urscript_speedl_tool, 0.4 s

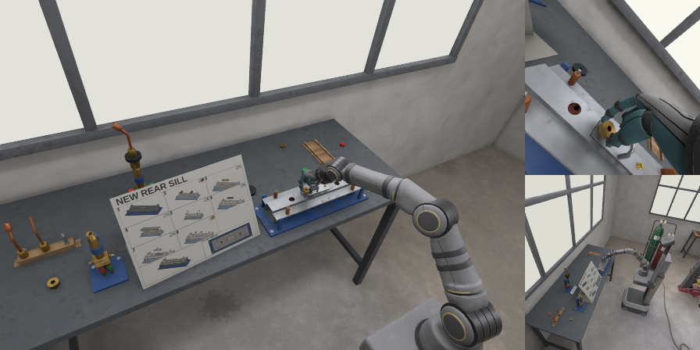R 221 862 873, -3 100 -1, -46 -1 89, 3, tips -1 29 105, 25 50 105, 5 38 57. Base. Camera 960, 4 67 74, 100 -7 0

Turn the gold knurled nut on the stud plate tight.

speedl(in_tool([0.000, 0.000, 0.000, 0.00, 0.00, 0.00]), a=5)
rq_move(255)
set_thumb([0.012, -0.008, -0.002])
set_index([-0.003, 0.007, -0.001])
set_middle([0.000, 0.000, 0.000])
set_base([0.000, 0.000, 0.000])
